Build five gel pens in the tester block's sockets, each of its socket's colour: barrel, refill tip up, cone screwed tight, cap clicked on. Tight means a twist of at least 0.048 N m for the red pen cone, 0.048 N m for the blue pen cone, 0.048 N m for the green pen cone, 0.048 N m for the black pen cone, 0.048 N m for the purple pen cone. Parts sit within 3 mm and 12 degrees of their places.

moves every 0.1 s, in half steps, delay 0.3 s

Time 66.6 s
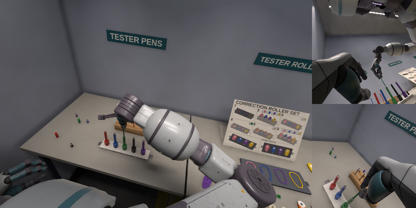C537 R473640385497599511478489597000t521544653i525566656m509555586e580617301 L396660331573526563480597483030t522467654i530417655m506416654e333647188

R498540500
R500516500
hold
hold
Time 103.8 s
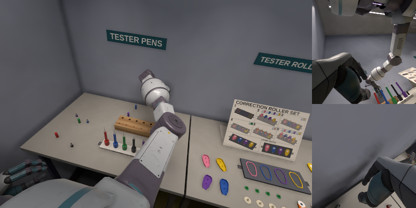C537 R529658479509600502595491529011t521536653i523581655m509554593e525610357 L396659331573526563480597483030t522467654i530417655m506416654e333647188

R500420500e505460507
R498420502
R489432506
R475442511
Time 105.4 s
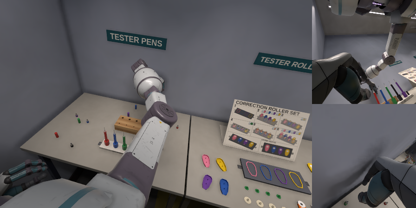C537 R516653484508600502595492529011t521536653i523581655m509554593e513607362 L396660331573526563480597483030t522467654i530417655m506416654e333647188

R498520500
hold
hold
hold
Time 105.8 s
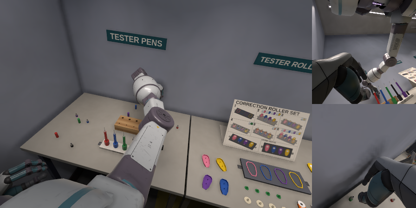C537 R516664484508600502595492529011t521536653i523581655m509554593e511611361 L396659331573526563480597483030t522467654i530417655m506416654e333647188

R502522502
R500546502
R498566502e484518501
R500570502e482518500
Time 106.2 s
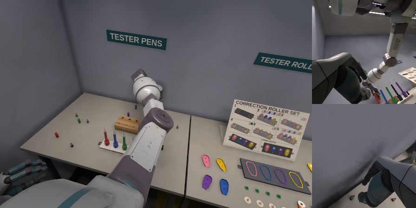C537 R516666484508600502595492529011t521536653i523581655m509554593e510612361 L396659331573526563480597483030t522467654i530417655m506416654e333647188

R500560500e480518498
R500540500
R500516500
R500506498
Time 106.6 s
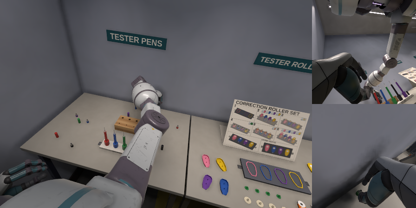C537 R516681484508600502595492529011t521536653i523581655m509554593e506616361 L396660331573526563480597483030t522467654i530417655m506416654e333647188

hold
hold
Rt500503500i500496500
Rt501506500i501493500
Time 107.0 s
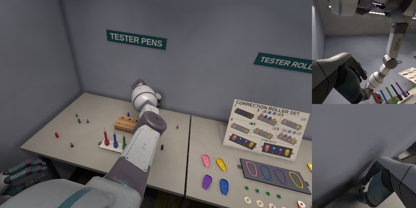C537 R516683484508600502595492529011t521536653i523581655m509554593e505617361 L396660331573526563480597483030t522467654i530417655m506416654e333647188

Ri501493500
Rt500505500i501493500
Rt500505500i501493500
Rt500505500i501493500
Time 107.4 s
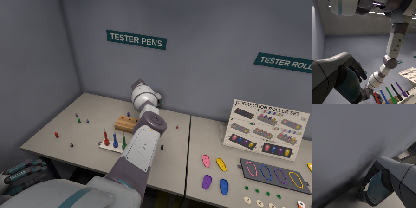C537 R516683484508600502595492529004t522540653i524575656m509554593e505617361 L396660331573526563480597483030t522467654i530417655m506416654e333647188

Rt500502499i500496498
Rt501506498i501493497m500500497
R500498500m500499496
R498476498t501509498i501493498
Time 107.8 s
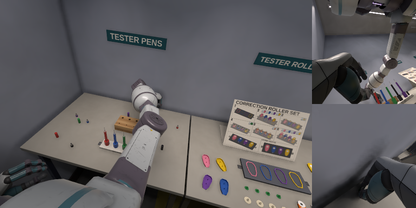C537 R516682484508600502595492529000t521543654i524570656m509554593e505617361 L396660331573526563480597483030t522467654i530417655m506416654e333647188

R497454493500496500500m500500496
R490450478500488500500i501492498m500500496
R482462457500480500500
R477468442500472502500i501491497m500500496e602526450
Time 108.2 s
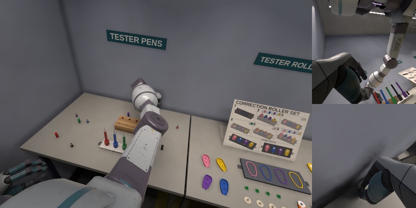C537 R516678484508600503595491530000t521544653i524570655m509553588e509616360 L396660331573526563480597483030t522467654i530417655m506416654e333647188

R472468431498462502500e608520441
R467466422498454502500m500500496e605518436
R461466412498442502500e612514423
R457462403498424502500m500501497e621502411
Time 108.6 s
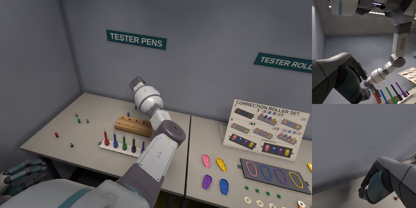C537 R511669472508600505586490550000t521543654i524569655m509554583e530621350 L396660331573526563480597483030t522467654i530417655m506416654e333647189

R458462397497410504500e620490402
R459460402497402504500e613478401
R462464408497400504500i501492498m500501499e599470408
R463468413497398505500e582466419
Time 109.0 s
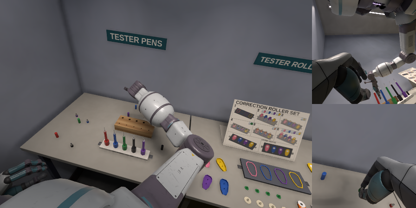C537 R502661452506599508548490587000t521543654i524569655m509555580e555622332 L396659331573526563480597483030t522467654i530417655m506416654e332647189

R466468419497402505500e565462432
R468468426497410504500t502509497
R468468428497414504500
R466468426497414505500
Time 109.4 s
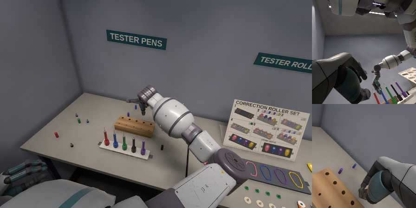C537 R493654432500600509476491597000t521543654i524569656m509555579e573615314 L396659331573526563480597483030t522467654i530417655m506416654e333647189

R464464419497414505500
R460462410497416504500
R455458403497422504500
R453456400497432504500
